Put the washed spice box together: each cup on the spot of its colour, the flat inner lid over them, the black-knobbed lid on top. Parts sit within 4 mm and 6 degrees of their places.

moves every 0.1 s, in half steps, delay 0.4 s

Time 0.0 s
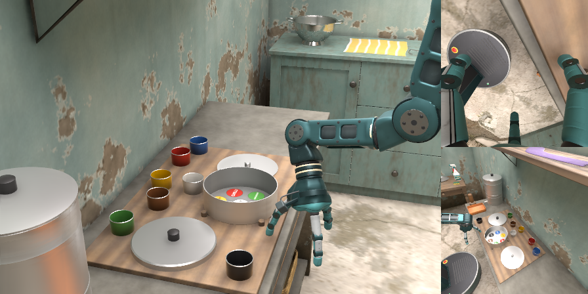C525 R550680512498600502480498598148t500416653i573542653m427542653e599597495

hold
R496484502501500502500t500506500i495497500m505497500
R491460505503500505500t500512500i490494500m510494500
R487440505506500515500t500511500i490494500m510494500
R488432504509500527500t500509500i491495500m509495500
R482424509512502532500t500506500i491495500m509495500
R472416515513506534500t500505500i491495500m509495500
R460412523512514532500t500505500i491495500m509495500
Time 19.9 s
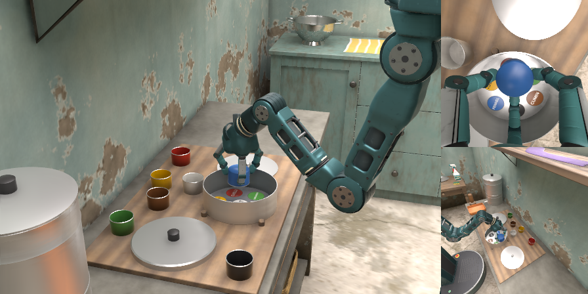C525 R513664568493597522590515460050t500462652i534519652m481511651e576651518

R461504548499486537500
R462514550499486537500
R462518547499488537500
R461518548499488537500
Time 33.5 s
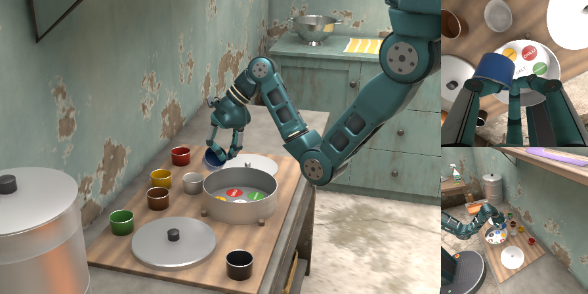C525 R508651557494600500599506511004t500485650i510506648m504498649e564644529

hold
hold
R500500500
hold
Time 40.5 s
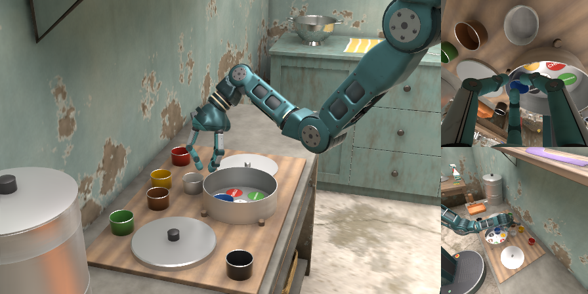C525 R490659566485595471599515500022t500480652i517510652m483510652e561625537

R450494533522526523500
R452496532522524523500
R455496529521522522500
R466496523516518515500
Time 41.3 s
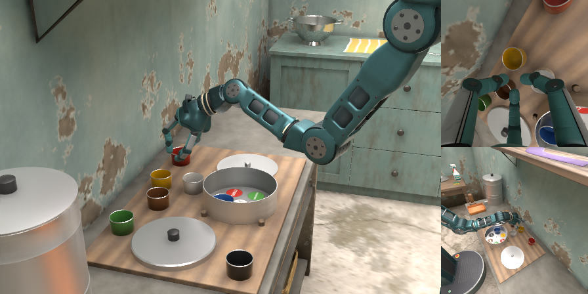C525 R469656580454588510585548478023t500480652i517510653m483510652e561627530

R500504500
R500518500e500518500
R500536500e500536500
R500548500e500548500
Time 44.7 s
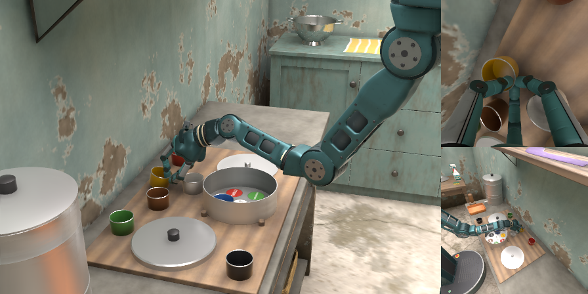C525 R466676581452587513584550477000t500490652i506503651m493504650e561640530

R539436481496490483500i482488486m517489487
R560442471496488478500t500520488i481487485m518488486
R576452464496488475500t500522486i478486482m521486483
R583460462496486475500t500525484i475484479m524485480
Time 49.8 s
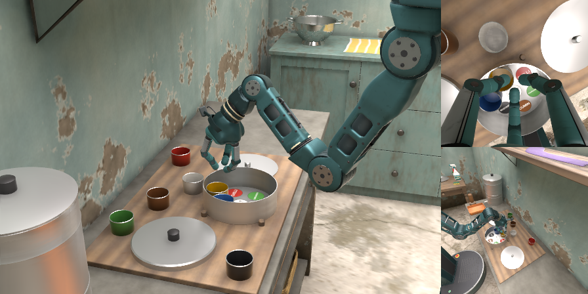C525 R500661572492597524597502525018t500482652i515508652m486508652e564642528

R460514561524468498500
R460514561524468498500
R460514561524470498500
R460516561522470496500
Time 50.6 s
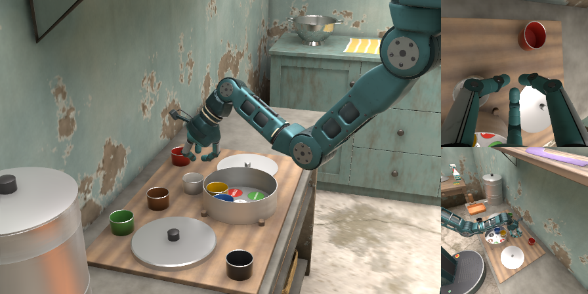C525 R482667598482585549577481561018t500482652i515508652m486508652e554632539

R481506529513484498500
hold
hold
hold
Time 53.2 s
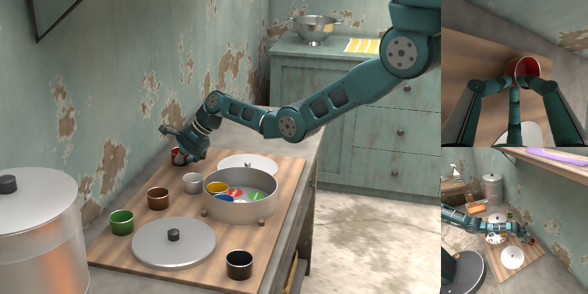C525 R473677614471577558561468573010t500487652i511506654m488507653e548622548

R500498500t500513492i475485480m519489486
R500490500t500505498i477487484m513493491
R500482500i476486483m513494491
R500486500t500505497i473485480m514494491
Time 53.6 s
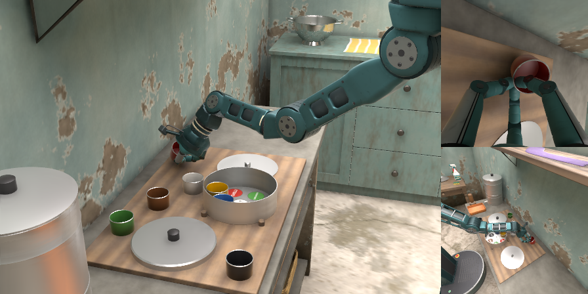C525 R473678614471577557561468573000t500497647i509505652m496502648e548622548

Ri473485479m514494490
Rm514495490
Rm514495491
R500498500t501505497m514496491
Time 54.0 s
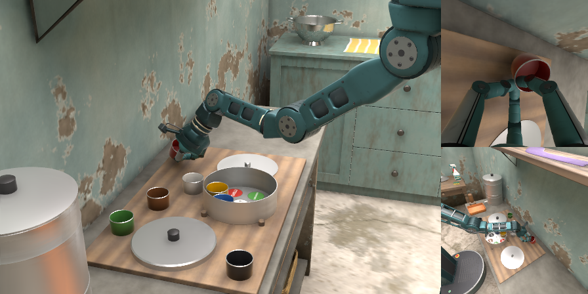C525 R473675614471577557561468573000t500496648i510506652m496502648e548622548

R500494500t501505497i473485479m514496491
R501484499t501505497i473485478m515496491e500484500
R501472499t501505497i472484478m515497491e500470500
R500460500t501505497m515497491e500458500
R500454500t501505497m515498491e500456500
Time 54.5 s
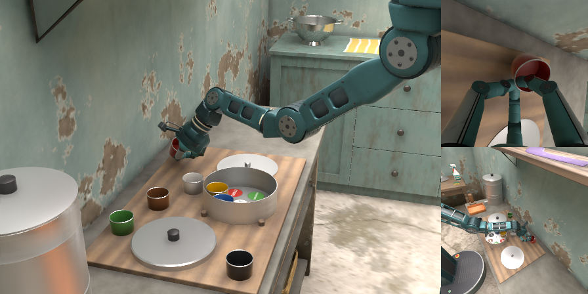C525 R473674614471577557561468573000t500496648i510505652m496502648e548622548

R500444500t501505497i472484477m515498491e500454500
R500442500t501504497i471484476m515498491e500454500
R500450500t501504497m515498491e500454500
R500456500t501504498i471484476m515499492e500454500
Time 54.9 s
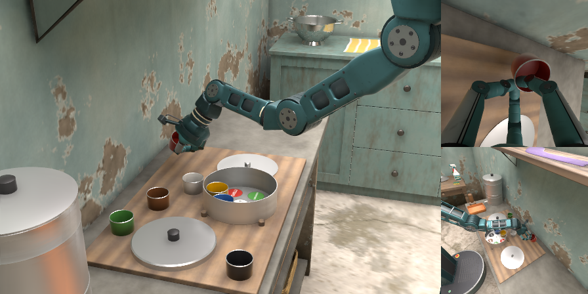C525 R473667614471577557561468573000t500496648i509505652m496502648e548614548

R500456500t502504498i470483475m515499492e500454500
R500454500t502504498m515499492e500454500
R500454500t502504498i470483474m515500492e500454500
R500454500t502504498m515500492e500456500
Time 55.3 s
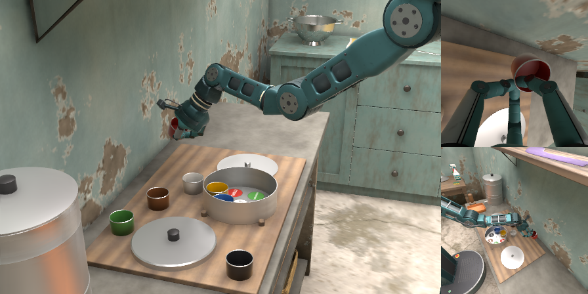C525 R473656614471577557561468573000t500496648i509505652m496502648e548605548

R500454500t502504498m515500492e500456500
R501456499t502504498m515500492e500456500
R501454499t502503498i470483474m515501492e500454500
R500454500t502503498m515501492e500454500
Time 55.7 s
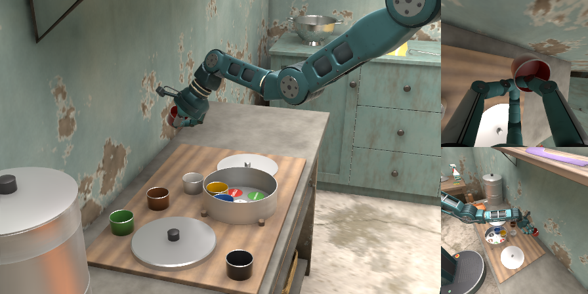C525 R473646614471577557561468573000t500495648i509505652m496502649e548595548

R500456500t502503498m515501492e499454501
R500456500t502503499m515502493e500454500
R500456500t502503499i469483473m514502493e500454500
R500456500t502503499m514502493e500454500
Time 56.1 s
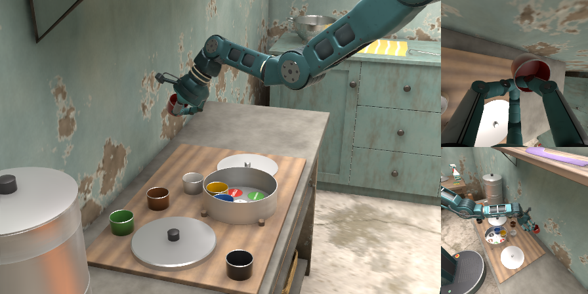C525 R473636614471577557561468573000t500495648i509505652m496502649e548586548

R500464500t502503498m514502493e500454500
R500476500t502502498m514503493e500464500
R500488500t502502498m514503493
Rt502502499m514503494
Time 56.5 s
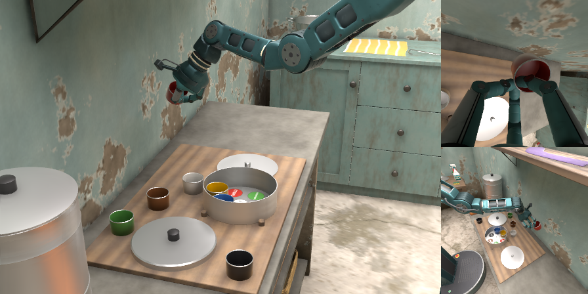C525 R473628614471577557561468573000t500495648i509505652m496502649e548577548

Rt502502500m514503494
Rt502502499m514503493
Rt502503499i469482472m514503494
Rt502503499m514503494
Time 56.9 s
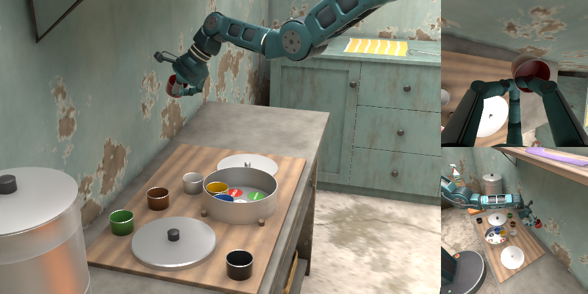C525 R473625614471577557561468573000t500495648i509505651m495503648e548572548

R511504488497500497500t502502499m514503494
R526516472491500495500t502502499m514503494
R542530451484498491500t502502499m514503494
R552536437480498490500t502503499m514503494
R561542428475500488500t502503498i468482471m515502493
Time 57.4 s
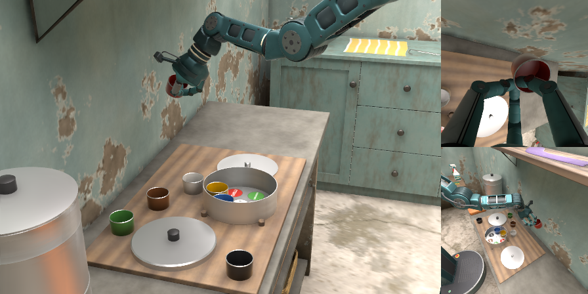C525 R473625614471577557561468573000t500495648i509505651m495503648e548573548

R565546424474500487500t502506497i466481467m518501491
R565548424472498486500t502508495i464480464m521499488
R565548421472498486500t502509494m522498486
R566548422472498486500t502509495m522498487
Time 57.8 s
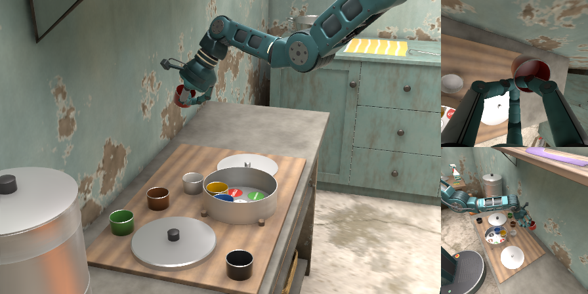C525 R484633601477586546558474578000t500495648i509505651m495503648e555581543

R566548422472498486500t502506497i467481468m519500490
R563546425475500485500t503506497i466481467m520500489
R562544427475500485500t502501499i472484476m514503494
R553540437478500488500t502502499m514503494
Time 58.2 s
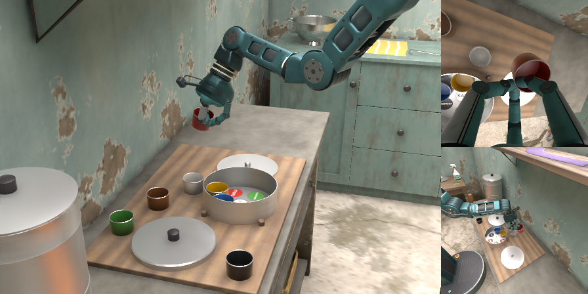C525 R496642586484594530555483582000t500496648i509505651m496502648e562588536

R542532451481498491500t502502499i471484475m514503494
R524518471488498495500t502503499i469482472m514503494
R509508487t502503499m514503494
Rt502503499i470483473m514503494
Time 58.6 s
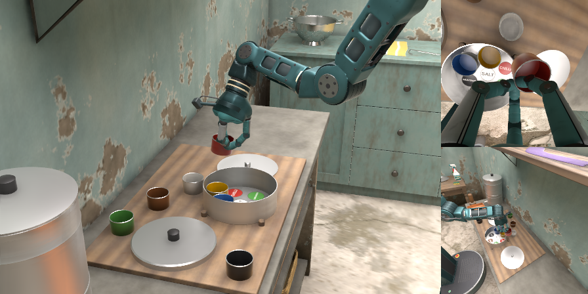C525 R509652570494599513553493584000t500495648i509505651m496503649e569593530

R500500500t502503499i470483474m514503494
Rt502503498i470483473m514503494
R501514501503500497500t502503498m514503494
R500536503508500494500t502503498m514503494
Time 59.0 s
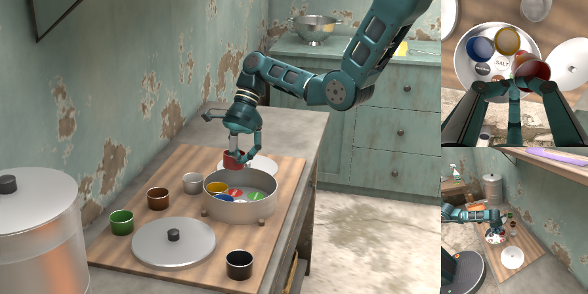C525 R514655565496600506553497585000t500495649i509505651m496503649e571594529

R497552503512500492500t502503499m514503494
R497558503512500492500t502503498i469482472m515502493
R499560501t502506497i466481468m518501491
R501558501t502508495i464480464m521499488
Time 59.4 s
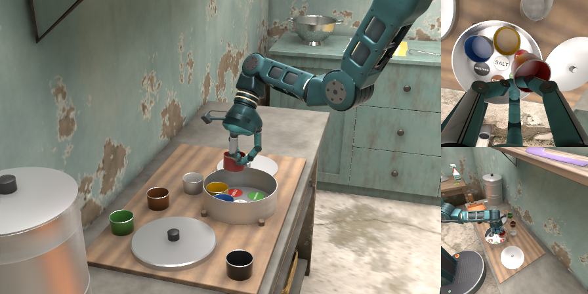C525 R514660565499600509552492585000t500495648i509505651m496503649e570594529

R501548501t502510494m522498486
R500538500t503509494m522498486
R500522500t503508495i465480465m521499487
R500508500t503505497i467481469m518501490
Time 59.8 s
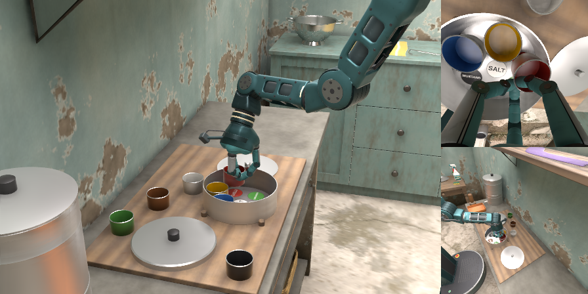C525 R514671566502599514552487584000t500496648i509505651m496502649e568593529

Rt502501499i472484476m514503494
Rt502502499m514503494
Rt502502499i474485479m511499495
Rt501501500i487493492m505501498
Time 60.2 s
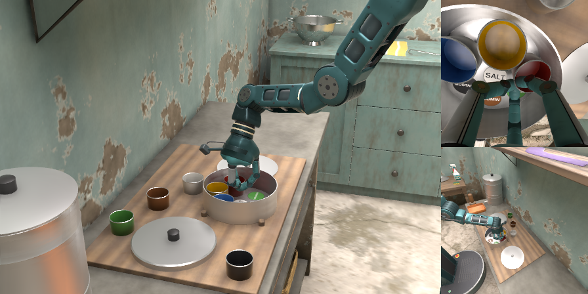C525 R514676566502599514552487584000t500496648i509505651m496502648e566592531

Rt500501500i499500500m500500499
Rt500499500i501500500m499501500
Rt500498500i501500500m498501500
Rt500497500i501500499m498501500
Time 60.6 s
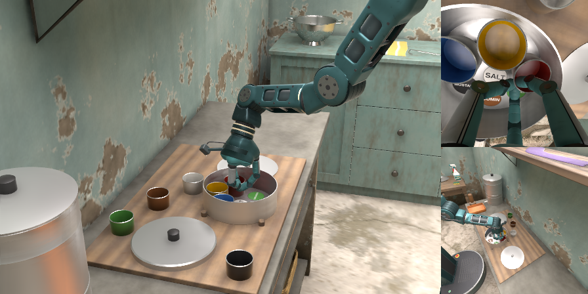C525 R514676566502599514552487584000t500495648i509505652m496503649e566592531

Rt500497500i502501499m497502500
Ri502501499m498501500
Ri502501500m498501500
Rt500496502i502501501m496502502
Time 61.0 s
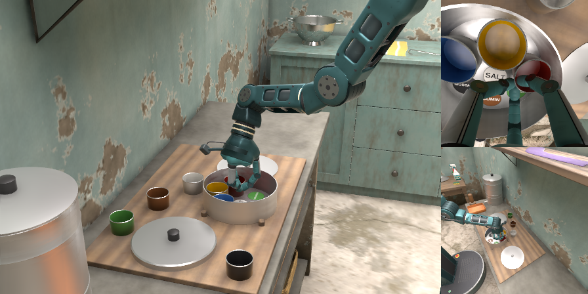C525 R514676566502599514552487584003t500492649i512507652m493504649e566592531

Rt500494503i502501501m495503503
R500492500t500493503m495503503
R500482500m496502502
R500462497496500502500t500497501i501501500
R500438494490502505500
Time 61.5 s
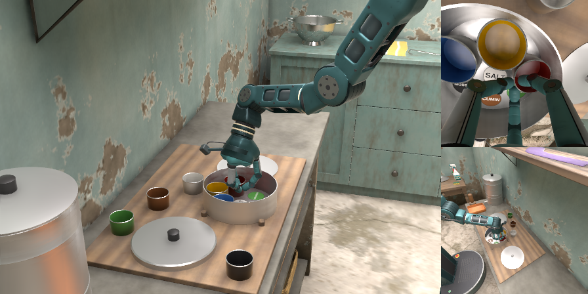C525 R514676566502599514552487584010t500488650i514508652m490506650e566592531

R502432480485502508500m499501500
R504444460481500509500
R506468432477500514500
R506490408472500515500
